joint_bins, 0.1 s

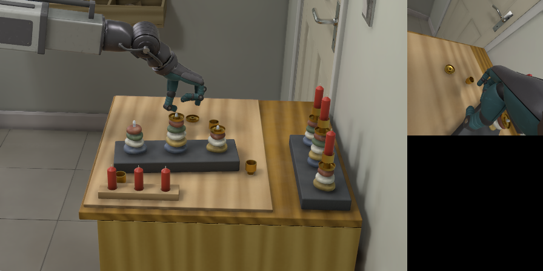R joints -2 81 105 12 -45 -31, 729 63 898, 4 -12 -99, 90 43 -1, 31, tips 15 13 109, 15 82 109, 6 36 86, -9 31 78, -18 33 70. Torso joints 692. Base. Camera 572 -1483 1667, 12 87 -48, 99 -12 3

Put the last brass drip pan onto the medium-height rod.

124 125 138 135 128 122 85 128 128 128 128 128 128 128 128 128 128 128 128 128 128 128 128 128 128 128
